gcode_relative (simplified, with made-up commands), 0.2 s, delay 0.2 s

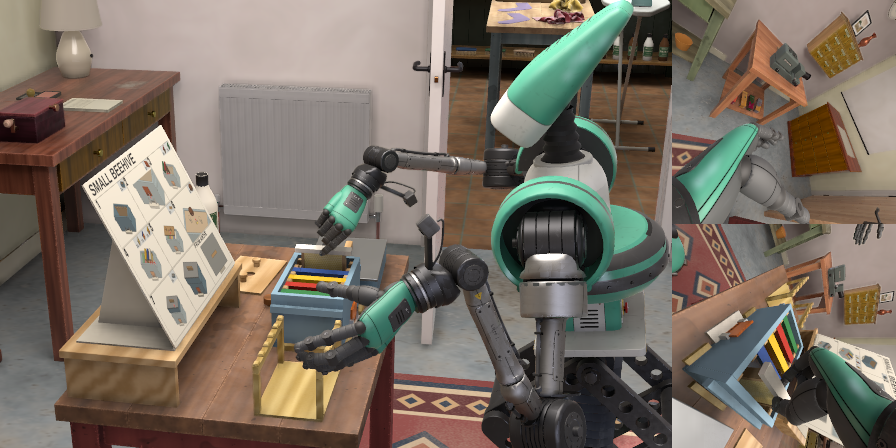R 535 -148 150, 59 -4 -80, -7 99 -10, 7, tips 15 32 124, 16 62 125, 7 45 62, -10 43 56, -22 42 51. L 356 537 334, 98 -5 -17, 2 -92 39, 96, tips 15 12 123, 21 -106 124, 4 -106 125, -13 -107 122, -28 -104 102. Base. Camera -2 1733 952, 25 -90 -36, -96 -26 0

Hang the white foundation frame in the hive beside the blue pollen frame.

T1 G91 G1 X0.0 Y-0.5 Z-2.4 A-0.2 B0.0 C0.0 S0.0
